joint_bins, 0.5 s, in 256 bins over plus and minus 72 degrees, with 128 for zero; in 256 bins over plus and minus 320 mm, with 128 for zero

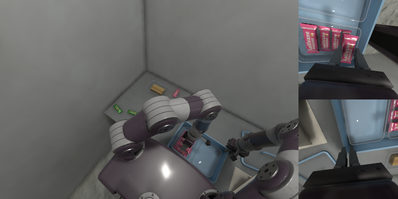R joints 11 41 39 88 0 12 -8, 415 -261 131, 0 0 -100, 5 100 0, 12. L joints -37 50 36 82 21 27 104, 296 -31 104, -29 1 -96, -96 5 29, 39. Torso joints 824. Base. Camera 1 40 938, 45 33 -83, 58 -81 0

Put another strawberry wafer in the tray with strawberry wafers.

128 128 128 128 128 128 128 33 127 145 128 115 132 124 125 102 128 128 128 128
